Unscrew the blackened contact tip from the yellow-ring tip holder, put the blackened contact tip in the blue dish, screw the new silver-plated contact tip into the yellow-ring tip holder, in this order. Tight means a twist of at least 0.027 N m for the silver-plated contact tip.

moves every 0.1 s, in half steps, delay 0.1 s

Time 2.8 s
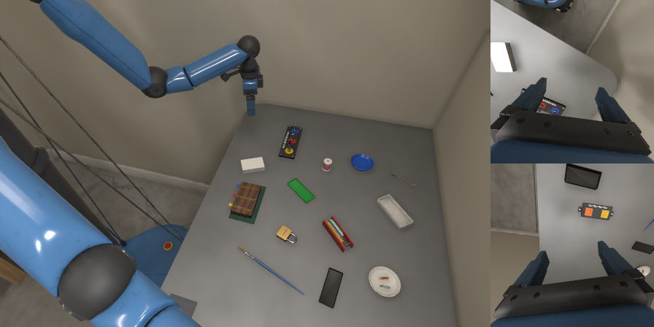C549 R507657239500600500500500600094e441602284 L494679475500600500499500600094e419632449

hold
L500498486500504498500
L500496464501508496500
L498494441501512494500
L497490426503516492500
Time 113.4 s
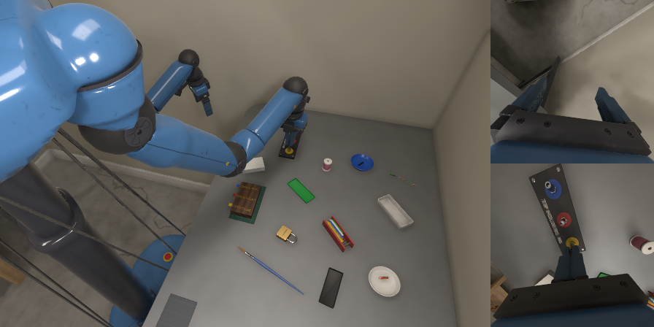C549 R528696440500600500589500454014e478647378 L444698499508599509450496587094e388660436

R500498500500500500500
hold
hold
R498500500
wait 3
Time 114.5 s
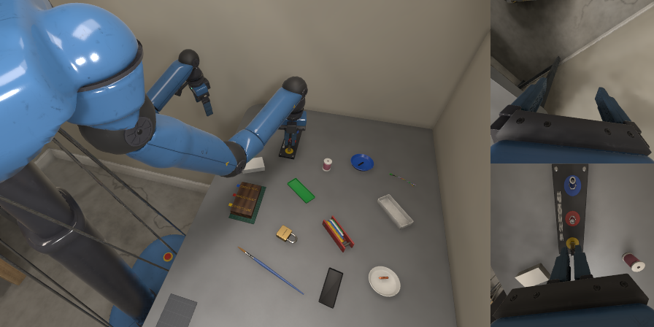C549 R528696440500600500600500508013e478647379 L444698499508599509450496587094e388660436

R500500498500392500500
R500500498500392500500
R500500500500392500500
R500500500500390500500
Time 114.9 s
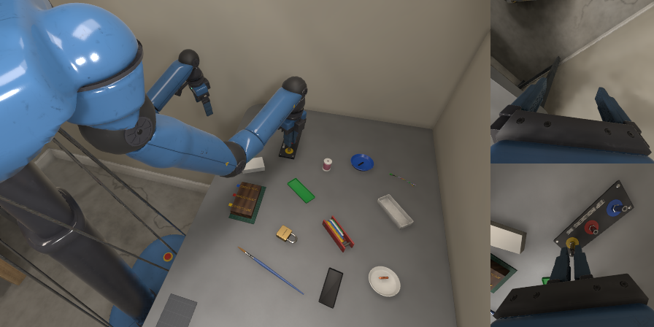C549 R528696440500600500561500579013e478647378 L444698499508599509450496587094e388660436

R500498500500390500500
R500498500500392500500
R500500500500392500500
R500500500500392500500
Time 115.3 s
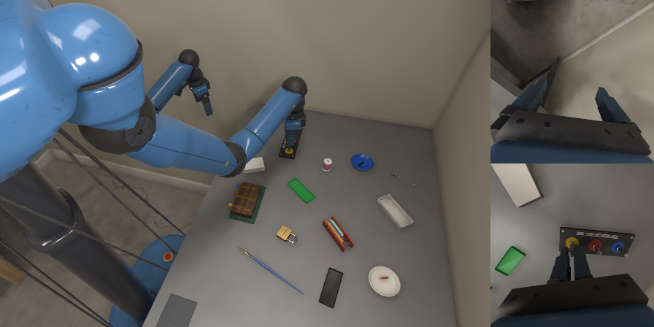C549 R528696440501600500482500598013e478647378 L444698499508599509450496587094e388660436

R500500498498392500500
R500500498498392500500
R498498500500392500500
R500498500500392500500
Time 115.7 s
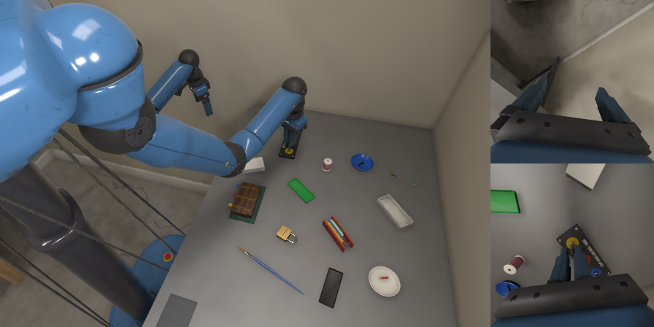C549 R528696440501600500415501553013e478647378 L444698499508599509450496587094e388660436

R500500500500390500500
R500500500500390500500
R500500500500392500500
R500498500500392500500
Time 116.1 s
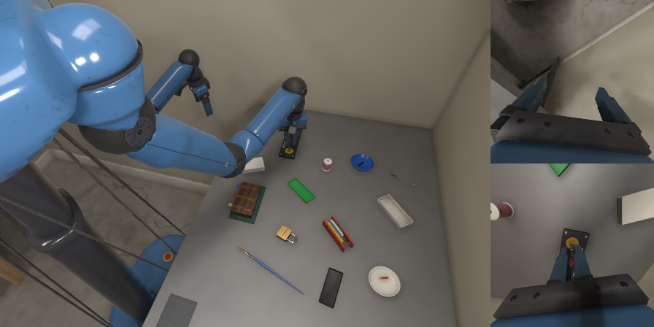C549 R528696440500600500404501472013e478647378 L444698499508599509450496587094e388660436

R500498500500392500500
R498500500500392500500
R498500500500392500500
R500500500500390500500
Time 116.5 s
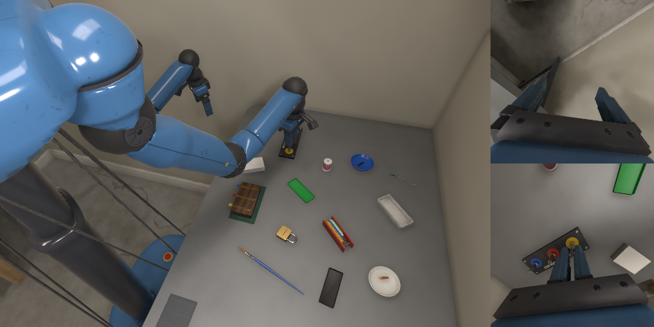C549 R528696440500600501456500410013e478647378 L444698499508599509450496587094e388660436

R500498500500390500500
R500498500500392500500
R500500500500392500500
R498500500500398500500
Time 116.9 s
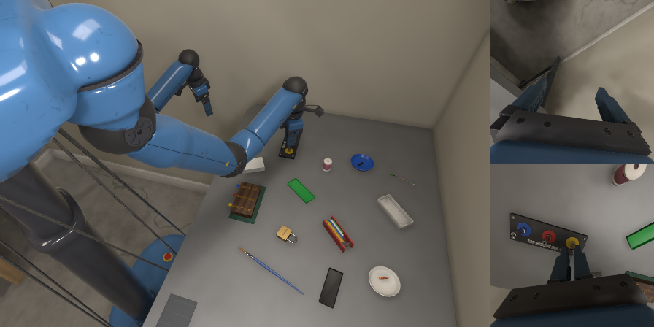C549 R528696440499600500538500407013e478647378 L444698499508599509450496587094e388660436

R498500500500438500500
R500500500500480500500
hold
R500498500502500500487
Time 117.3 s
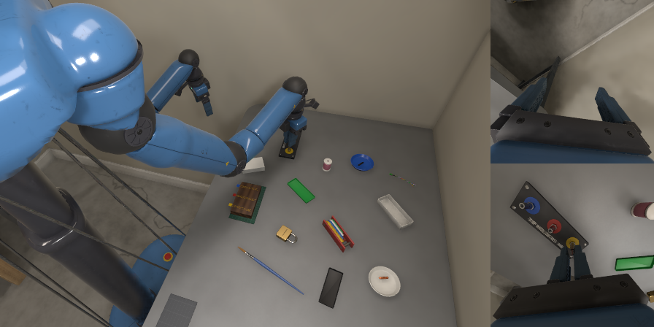C549 R528696440499600500562500421013e478647379 L444698499508599509450496587094e388660436

hold
hold
hold
hold
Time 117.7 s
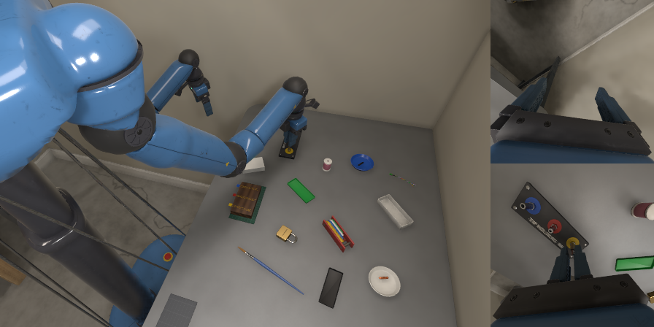C549 R528696440499600501562501421006e478647378 L444698499508599509450496587094e388660436

hold
hold
hold
R500500500500546500500
R500500500500594500500
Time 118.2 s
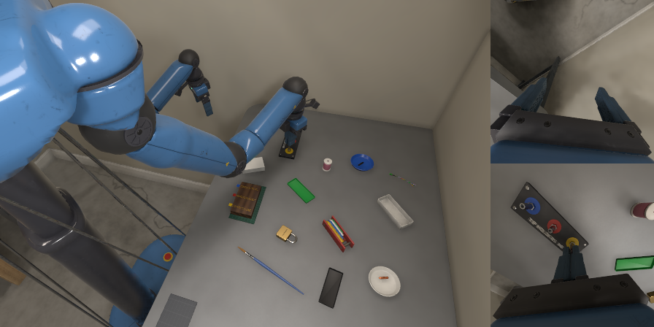C549 R528696440499600501550501413005e478647378 L444698499508599509450496587094e388660436

R500500500500608500500
R500500500498608500500
R500500500500608500500
R500500500500608500500
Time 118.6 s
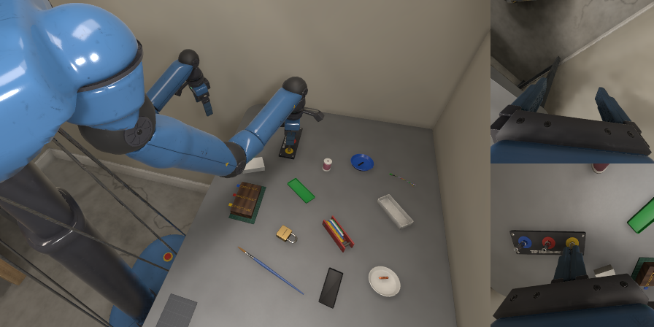C549 R528696440500600501469501405005e478647378 L444698499508599509450496587094e388660436

R500500500500608500500
R500500500500610500500
R500500500500610500500
R500500500500608500500
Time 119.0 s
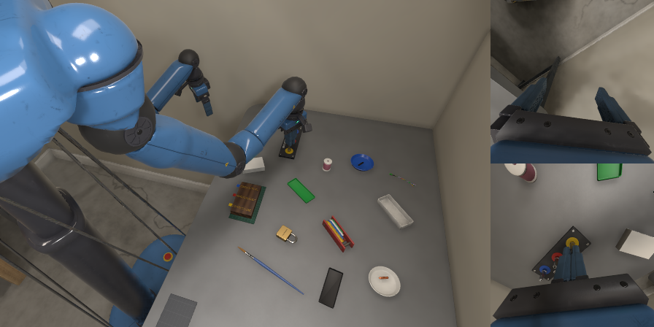C549 R528696440501600500409501459005e478647378 L444698499508599509450496587094e388660436

R500500500500608500500
R500500500500608500500
R500500500500608500500
R500500500500610500500
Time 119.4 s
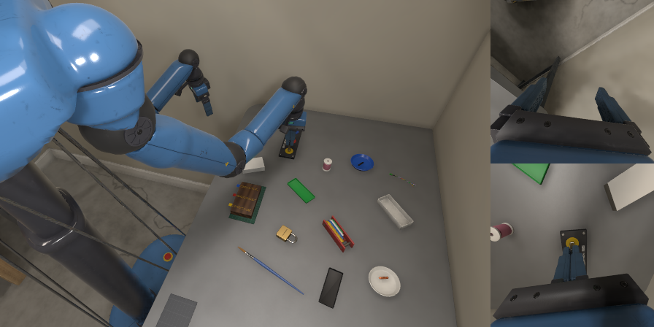C549 R528696440501600500408501540005e478647378 L444698499508599509450496587094e388660436

R500500500500610500500
R500500500500608500500
R500500500502608500500
R500500500502608500500
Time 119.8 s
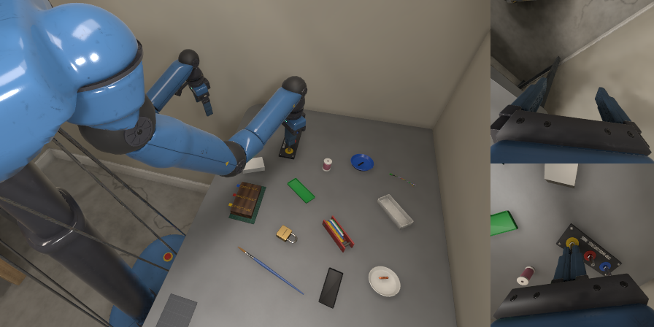C549 R528696440500600500468501595005e478647379 L444698499508599509450496587094e388660436

R500500500500608500500
R500500500500610500500
R500500500500610500500
R500500500500608500500
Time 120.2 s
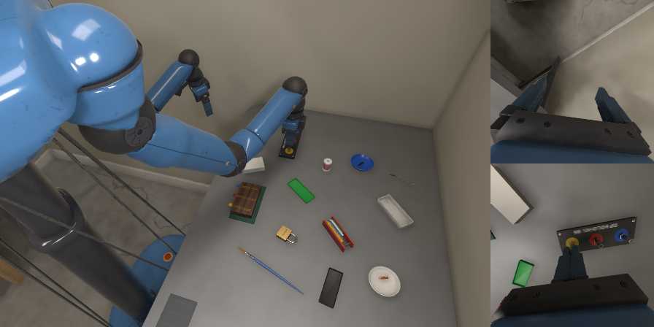C549 R528696440500600499550501587005e478646379 L444698499508599509450496587094e388660436

R500500500500608500500
R500500500500608500500
R500500500500608500500
R498500500500608500500
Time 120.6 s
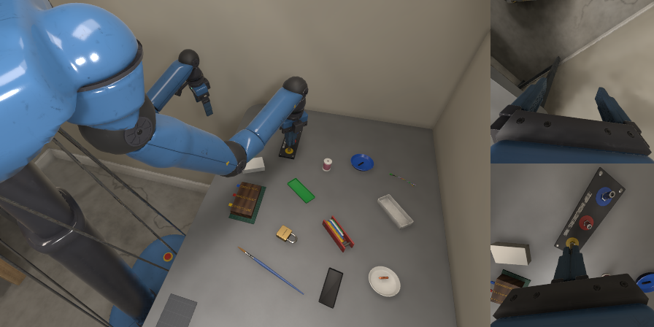C549 R528696440499600500598501522005e478646379 L444698499508599509450496587094e388660436

R498500500500608500500
R498500500500602500510
R500500500500562500508
R500500500500520500500
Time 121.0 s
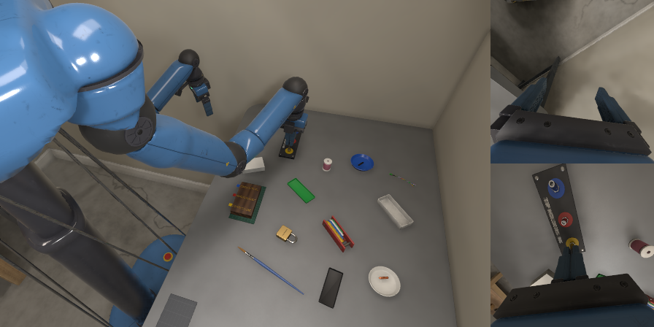C549 R528696440499600500589501455005e478647378 L444698499508599509450496587094e388660436

hold
hold
hold
hold
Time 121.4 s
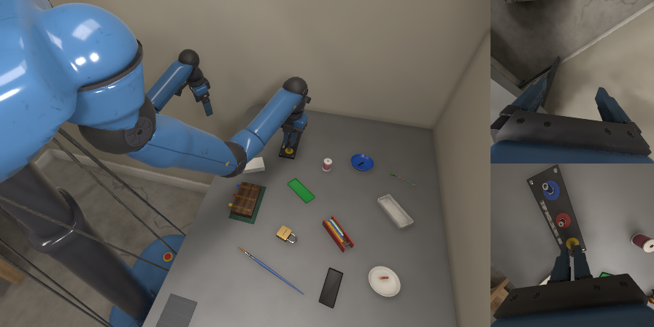C549 R528696440499600500589501454013e478647378 L444698499508599509450496587094e388660436

hold
R498498500500454500500
R498500500500408500500
R500500500500392500500
R500500500500392500500
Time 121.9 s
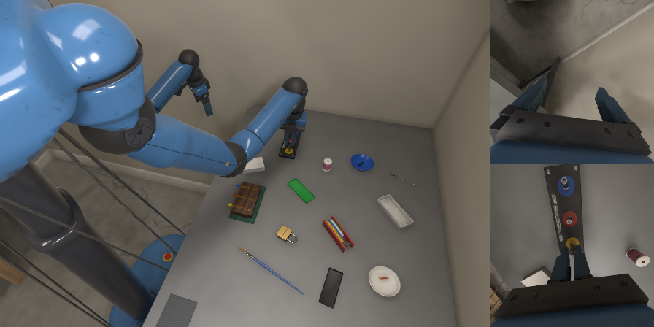C549 R528696440499600500600501497013e478647379 L444698499508599509450496587094e388660436

R500498498500392500500
R500498498500392500500
R500500500500392500500
R500500500500390500500
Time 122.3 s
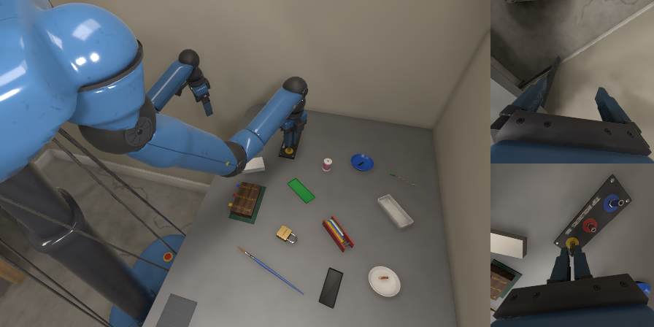C549 R528696440500600499569501572013e478647379 L444698499508599509450496587094e388660436

R500498500500390500500
R500498500500392500500
R500500500500392500500
R500500500500392500500
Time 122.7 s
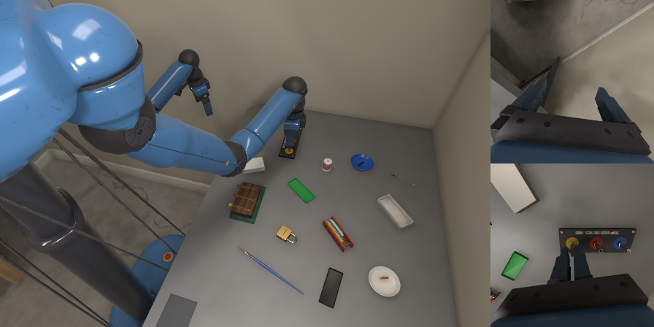C549 R528696440500600499493501600013e478647379 L444698499508599509450496587094e388660436

R498500500500392500500
R498500500500390500500
R500500500500390500500
R500498500500392500500
